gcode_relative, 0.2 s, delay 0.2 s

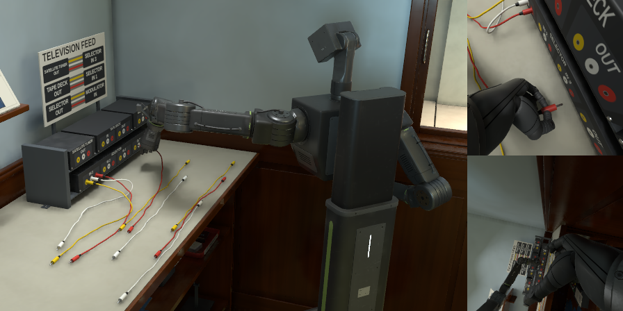R 245 -115 63, 2 86 50, 98 8 -18, 81, tips 13 -11 103, 18 89 104, 4 90 105, -10 90 102, -23 87 86. L 600 467 77, 75 -13 -65, 52 -51 69, 2, tips 15 -28 90, 16 -47 92, 6 -37 54, -8 -36 48, -18 -34 44. Base. Camera -1489 1172 892, 83 -43 -36, -45 -89 3

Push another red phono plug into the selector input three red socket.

T2 G91 G1 X1.7 Y2.7 Z-7.7 A0.0 B0.0 C0.0 S0.0
